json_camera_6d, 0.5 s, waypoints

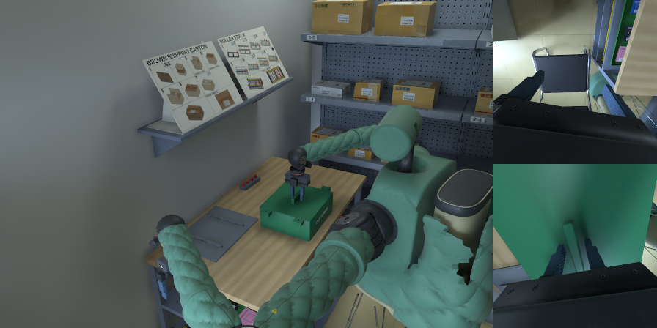R 240 153 1872, 5 89 46, 85 20 -49, 37. L -206 378 1252, 6 90 44, 69 -35 63, 110. Base. Camera 1103, -5 -90 -44
{"right": {"position": [0.240, 0.153, 1.872], "rotation": [0.524, -0.415, 0.744, 0.850, 0.199, -0.488], "gripper": 0.037}, "left": {"position": [-0.206, 0.378, 1.252], "rotation": [-0.721, -0.269, 0.639, 0.691, -0.354, 0.630], "gripper": 0.110}, "base": [0.000, 0.000, 0.000]}

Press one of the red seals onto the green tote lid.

{"right": {"position": [0.220, 0.107, 1.878], "rotation": [0.524, -0.415, 0.744, 0.850, 0.199, -0.488], "gripper": 0.037}, "left": {"position": [-0.206, 0.378, 1.252], "rotation": [-0.721, -0.270, 0.638, 0.691, -0.353, 0.631], "gripper": 0.110}, "base": [0.000, 0.000, 0.000]}
